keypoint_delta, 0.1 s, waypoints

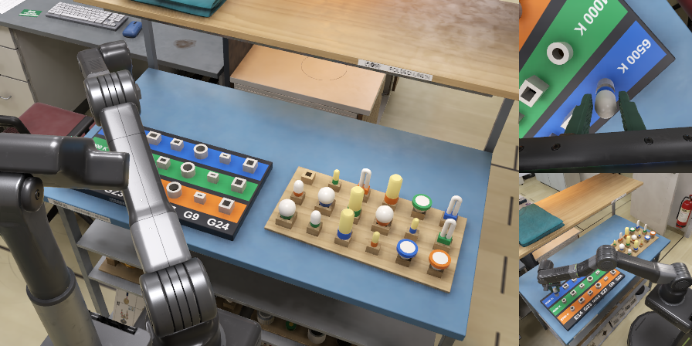R -374 1063 1268, 0 100 0, -43 -1 90, 34. Base. Camera 1997, 1 71 70, 100 -1 0

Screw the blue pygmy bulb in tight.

R500501500493499513508500483
